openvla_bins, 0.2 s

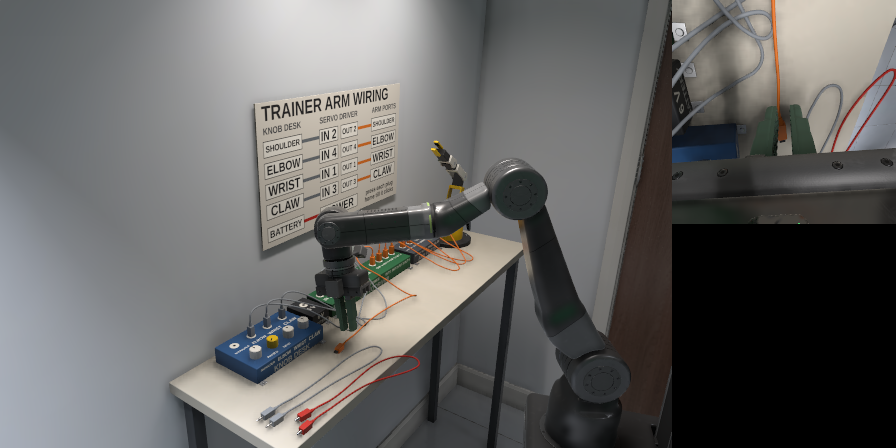R 27 221 1162, 14 98 15, 86 -4 -51, 12. Base. Camera 1463, -1 -94 -34

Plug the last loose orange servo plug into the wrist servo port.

127 129 128 128 128 128 27 128 128 128
